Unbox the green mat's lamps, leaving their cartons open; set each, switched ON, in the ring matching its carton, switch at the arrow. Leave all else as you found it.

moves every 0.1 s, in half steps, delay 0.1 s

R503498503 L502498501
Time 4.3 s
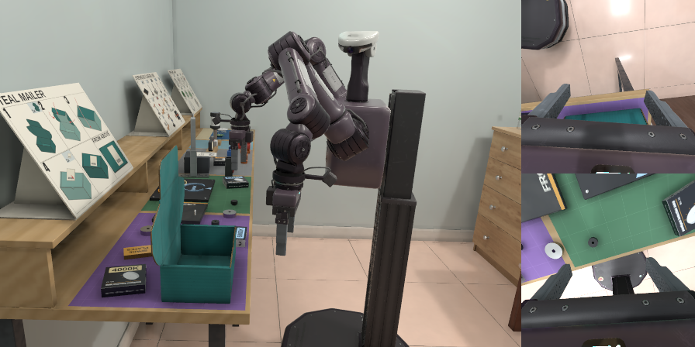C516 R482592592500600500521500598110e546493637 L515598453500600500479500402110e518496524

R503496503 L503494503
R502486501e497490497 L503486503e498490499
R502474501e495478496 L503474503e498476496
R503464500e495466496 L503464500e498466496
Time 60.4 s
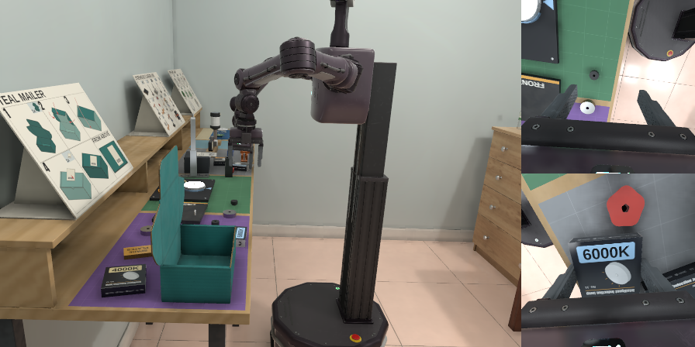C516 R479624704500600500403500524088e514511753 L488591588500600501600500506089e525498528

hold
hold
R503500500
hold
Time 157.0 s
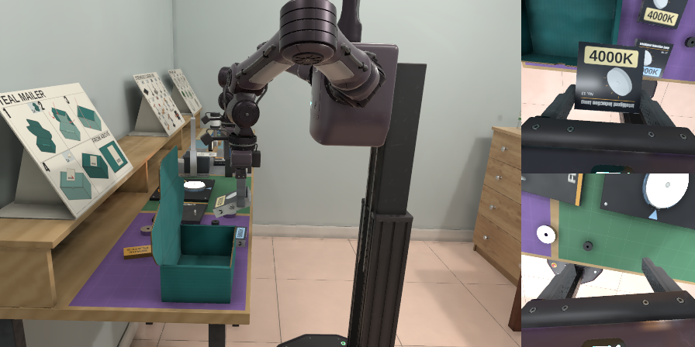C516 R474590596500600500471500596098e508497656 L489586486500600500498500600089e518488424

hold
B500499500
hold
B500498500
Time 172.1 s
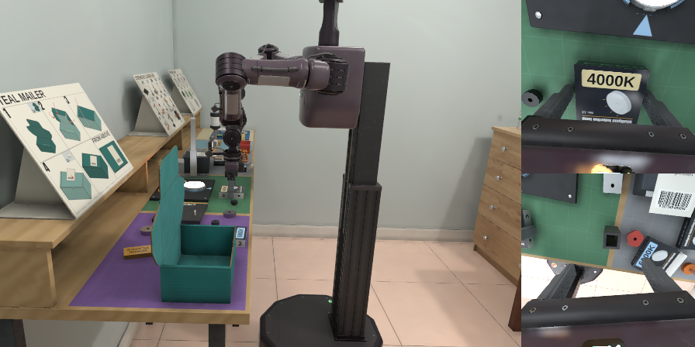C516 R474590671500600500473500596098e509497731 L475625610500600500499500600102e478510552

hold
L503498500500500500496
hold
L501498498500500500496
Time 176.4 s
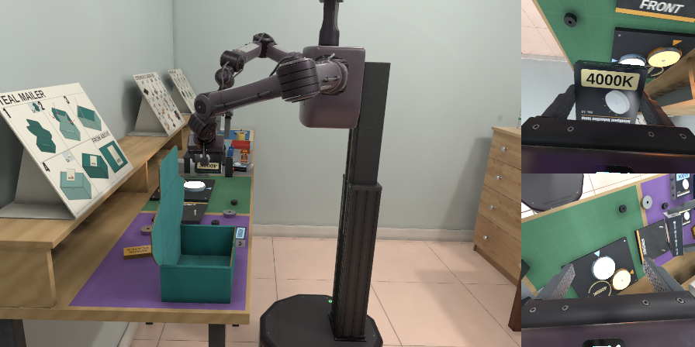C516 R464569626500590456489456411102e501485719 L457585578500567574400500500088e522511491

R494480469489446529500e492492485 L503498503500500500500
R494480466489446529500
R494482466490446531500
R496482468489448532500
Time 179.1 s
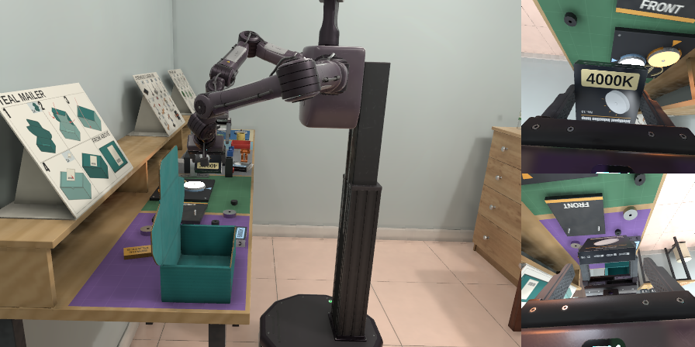C516 R458570585500575433600500500102e487485695 L457585578500567574400500500088e522511491

hold
hold
hold
R503504500500500500497 L503498503
R502510494
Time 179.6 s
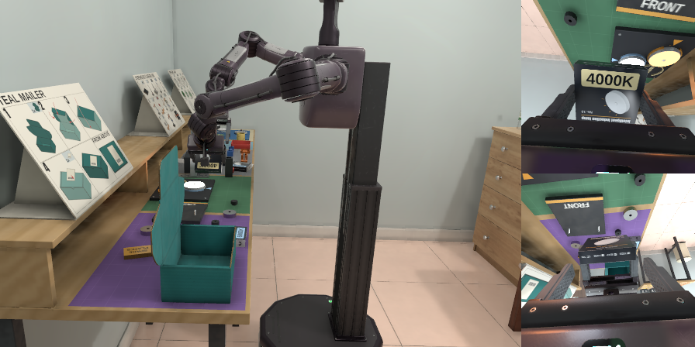C516 R457570585500575433600500500102e487486695 L458584578500567574400500500088e522511491

R503514490
R503516490
R502512491
R501506496
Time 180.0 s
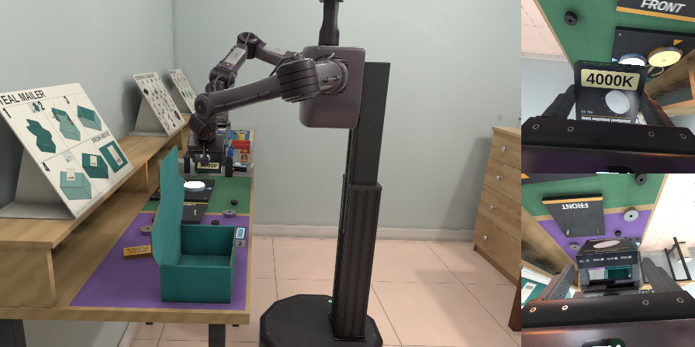C516 R458574583500575433600500500099e485488692 L458585578500567574400500500088e522511491

hold
hold
R503498503500500500497
hold
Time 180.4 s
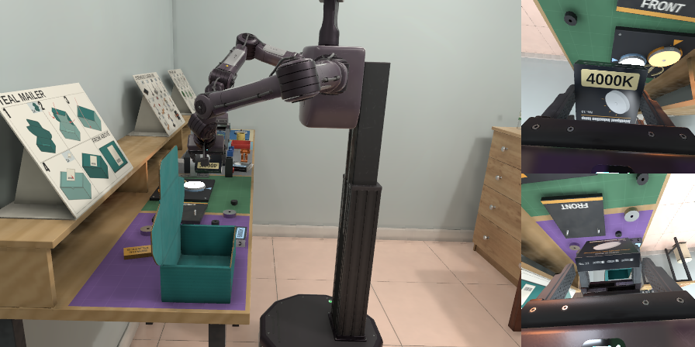C516 R457574582500575433600500500096e485488692 L458584579500567574400500500088e522511491

R503498500500500500497
hold
R503498503499500502497
hold
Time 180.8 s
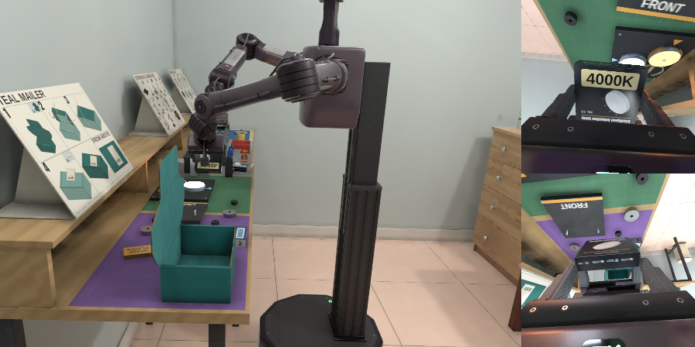C516 R458574582500575433600500500090e485488692 L458585578500567574400500500088e522511491

R502500504500500500497
hold
R503500503500500500497
R503498503
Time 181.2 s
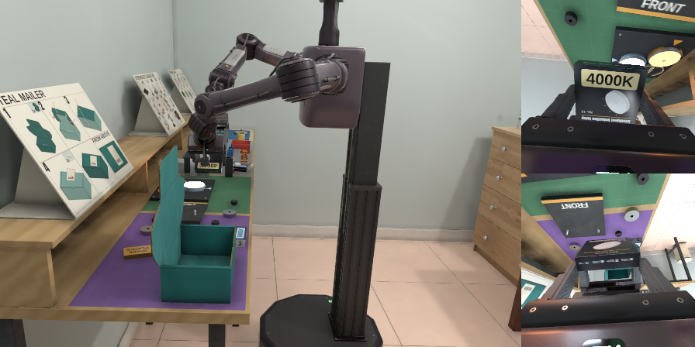C516 R458575582500574433600500500090e485488692 L458585579500567574400500500088e522511491

R503496505
R503494505
R502494507 L502498501
R502494507
R502494510
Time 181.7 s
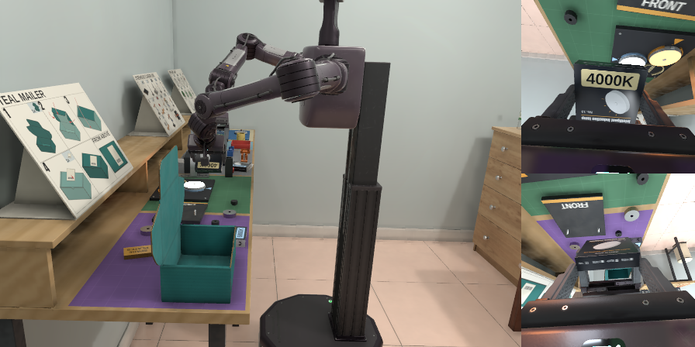C516 R458574583500574433600500500090e485488693 L458584579500567575400500500088e522511491

R502492510
R502492510
R502494510
R504494511498500499500
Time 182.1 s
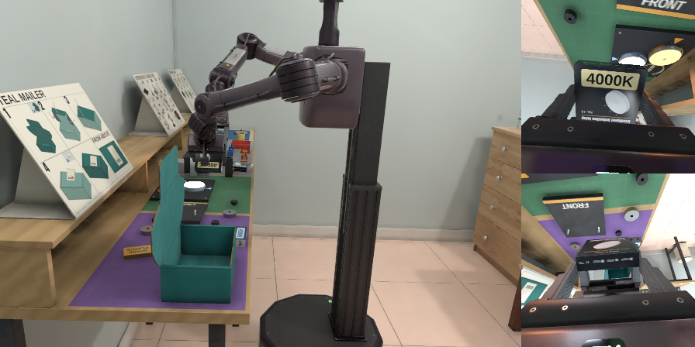C516 R457573584500574433600500500090e486487694 L458584579500566575400500500088e522511491

R504494511496500499500
R502496510492500501500
R502496510487500500500
R502498510483500499500
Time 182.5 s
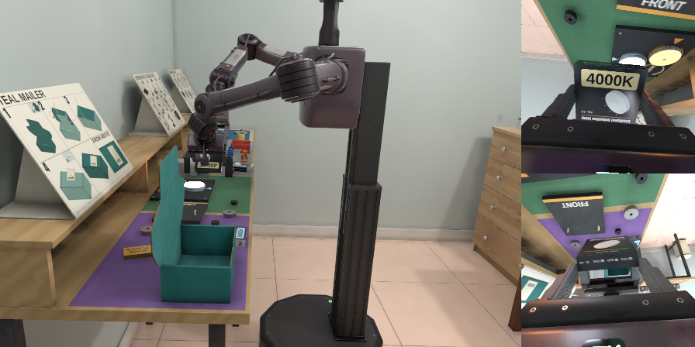C516 R458573585500571429600500500090e486490698 L458584579500567575400500500088e522511491

R501498511479500501500
R501498511474500500500
R502498510472500500500
R504500508469500500500
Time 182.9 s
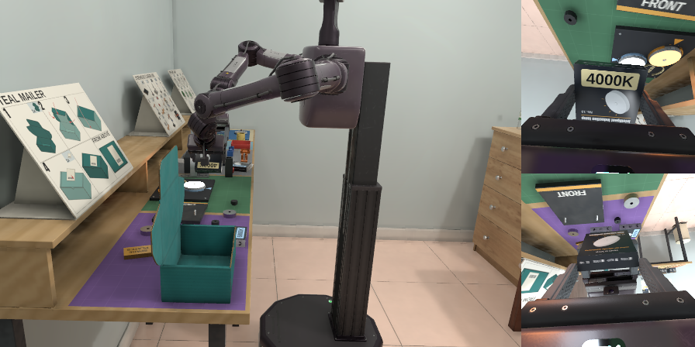C516 R457573586500557418600500500090e488499706 L458584579500567574400500500088e522511491

R504500508469500500500
R504500508469500500500
R502500507469500500500
R502500507469500500500
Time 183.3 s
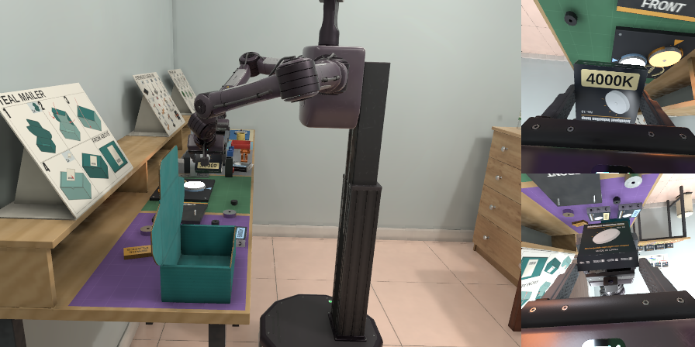C516 R458573587500535406600500500090e490511712 L458585579500567574400500500088e522511491

R502500507469500500500e506550508
R502502507469500500500
R502502507469500500500
R502502507470500499500
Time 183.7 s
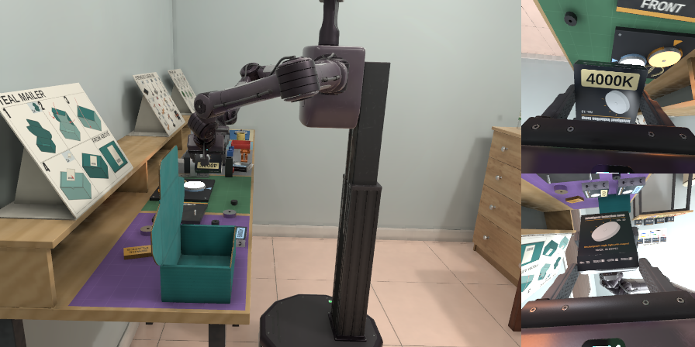C516 R457573588501511401600500501090e492523713 L458585579500567574400500500088e522511491

R503502505469502500500
R503504505469502500500
R502504504469500500500
R502504504472500500500
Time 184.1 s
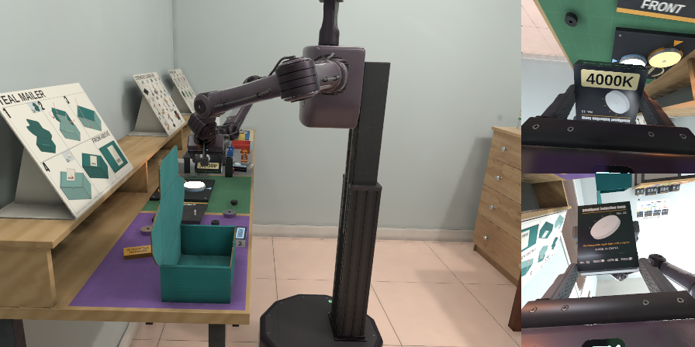C516 R458573589501487401600500501090e495538710 L458585579500568574400500500088e522511491

R503504503477502499500
R503502503482502500500
R503502503
hold
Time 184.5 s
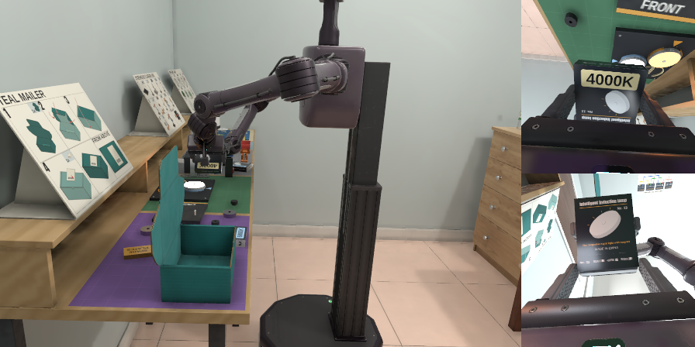C516 R458574590501471404600501500090e497547706 L458585578500567574400500501088e522511491

hold
hold
hold
hold
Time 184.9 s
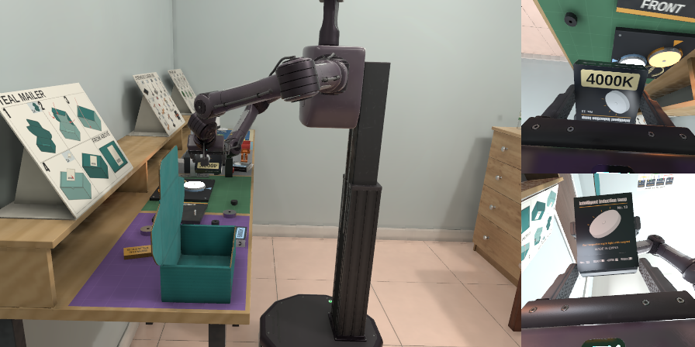C516 R458574590501471404600501500090e497547706 L458585579500567574400500501088e522511491

R502502501500500500512
hold
hold
R503500500
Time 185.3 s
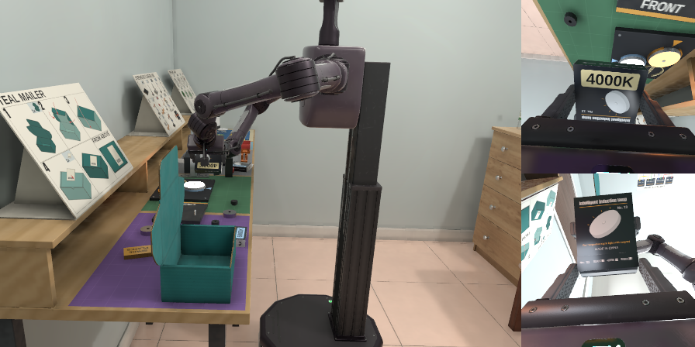C516 R458574590501470405600501501090e497547706 L458585579500567574400500500088e522511491

hold
hold
hold
R501500508503500500500
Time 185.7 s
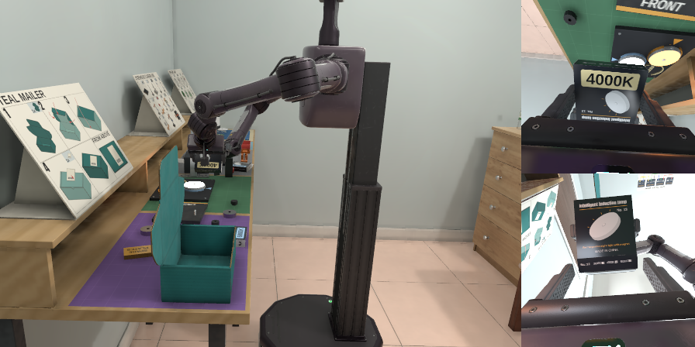C516 R458574590501471404600500500102e497547706 L458584579500567574400500500088e522511491

R502500520508502499500 L503500503499502502500
R503496531517500496500 L504502508496508507500
R502488538525498489500 L506502515494514516500
R501470537531498479500 L509504523492524525500
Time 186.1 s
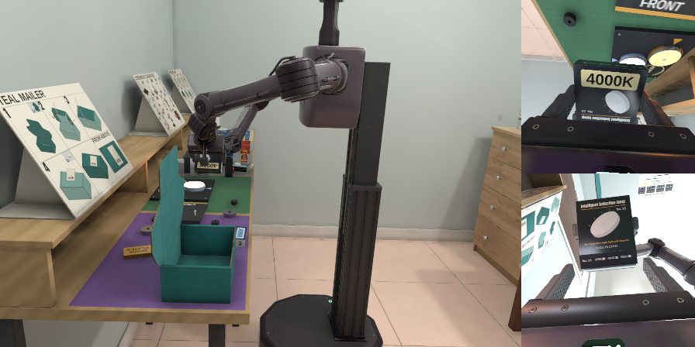C516 R457574594500480402600497500102e497538714 L458585579500568573400496504088e521511492

R501452530532498467500e505406551 L513508529489532532500
R503436518530498457500e508408543 L511508530487538538500
R504424508529500449500 L512508533487540541500
R503420503529502446500 L512506533487542538500e466484519
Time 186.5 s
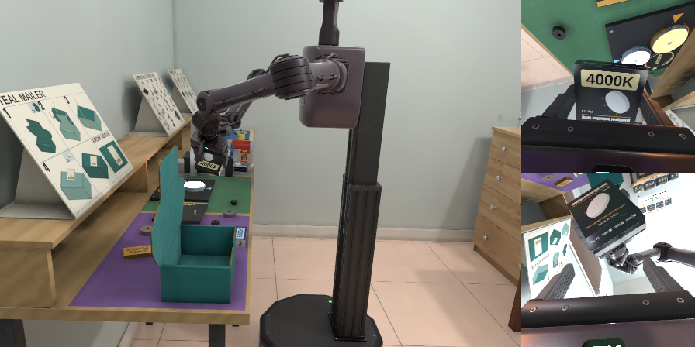C516 R457563599499503400595470498102e500518724 L460587586500574567409472531088e516510494

R503418503529506446500 L513504534487544538500e464478525
R504426511529510446500 L510506535485544537500e462484523
R508438522529512446500 L512506536486544535500e464490525
R512454539528516448500 L512504536488546534500e463486529
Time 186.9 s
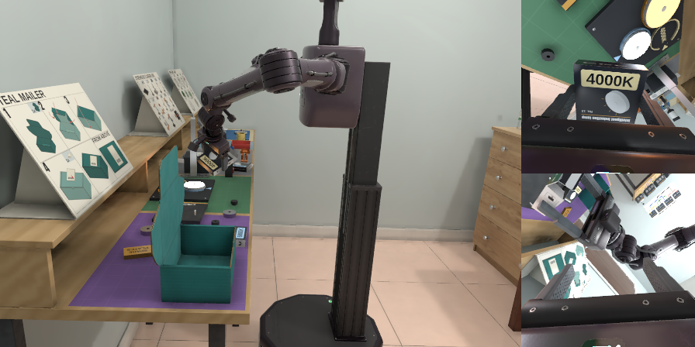C516 R458546601499526403574435482102e505504729 L462589593499581559436454562088e509506499

R515472557528518448500 L513504534486548533500
R520490573528522450500 L513504534484548531500
R521500585530524452500 L513504534486548530500
R523504589530526452500 L513502534487548528500
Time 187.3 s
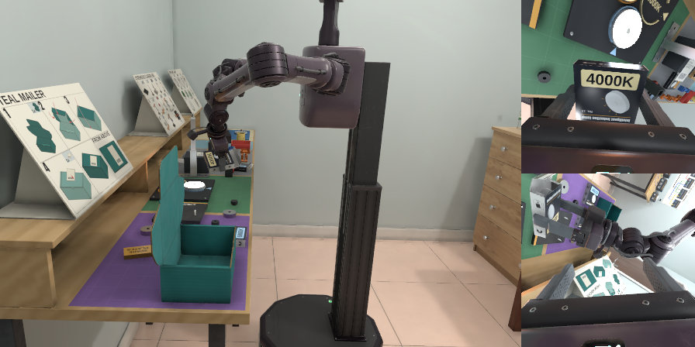C516 R461541615498547412540419457102e516498736 L464590601499586550476451584088e500502506

R523506589528528453500 L512504533487548528500
R523506589527532455500 L510504532485550527500e461476553
R523506589529534456500 L512504533485552524500e463472555
R524506590529536459500 L513504531485552524500e467474556
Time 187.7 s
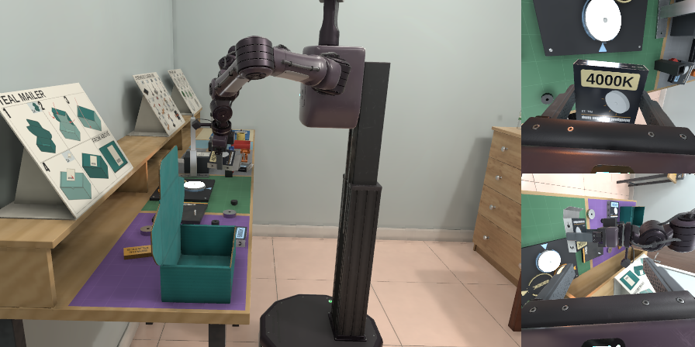C516 R465542635498565424498424435102e526497741 L466591608498591541520460589088e492497517

R524506590529538462500 L511504530486552523500
R522508586531540463500e519486505 L511506530485552521500
R520512582529542465500 L511512527486552520500
R517524571530544467500 L511518525486554517500
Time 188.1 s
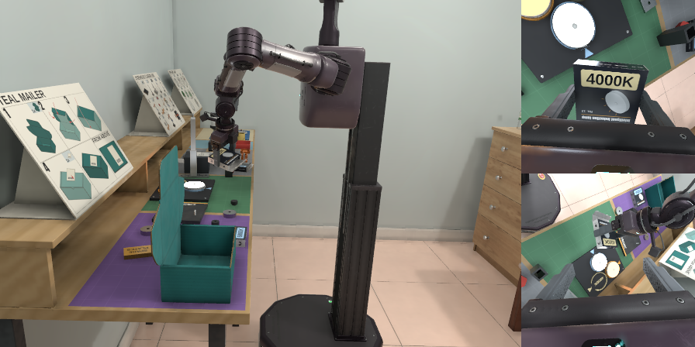C516 R470544655499580440457446428102e533496743 L469593616497595531560477576088e486492530

R512540554530546470500 L509520523486554517500
R508556538530548473500 L507524519486552517500
R506572524529548477500 L507528516486550514500
R505582512529550480500e462488484 L507530514491542511500e490498556
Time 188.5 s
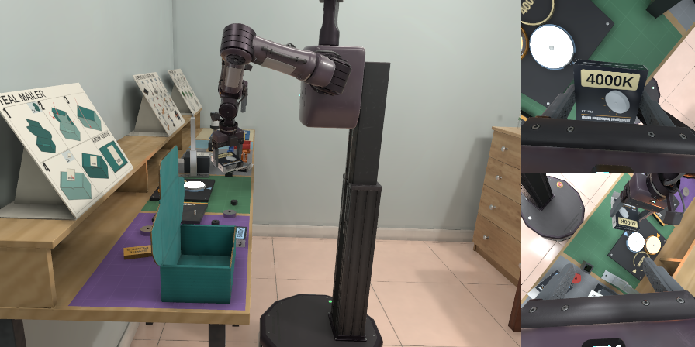C516 R472554667499591459423473442102e530496742 L470599621496598522588493547088e482491544

R505586507530552483500e451486478 L508534509497532510500e493506533
R502586504530552486500e445490473 L506538502508520509500e492524504
R503586503529554490500e437496469 L504540495519508508500e499544460
R503582503528552492500e438502465 L503536490531502510500e504566417
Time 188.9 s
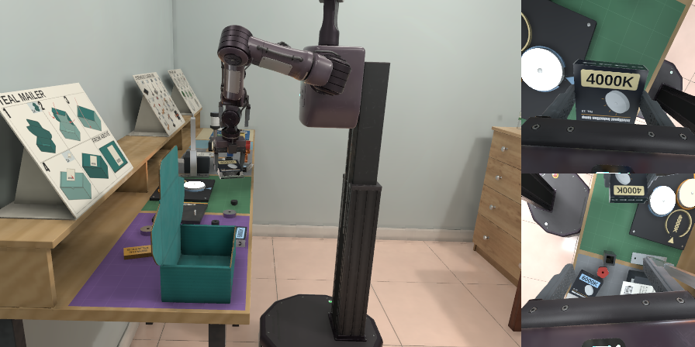C516 R472574669499598481404494473102e518493736 L471607623493597524596500527088e481495545

R503572503525546495500e441504464 L506528487538500511500e519584389
R503554503520536498500 L507518485542500512500
R504534501511522499500 L508506484545500511500
R503518503506512499500 L508496484545500511500e573578387
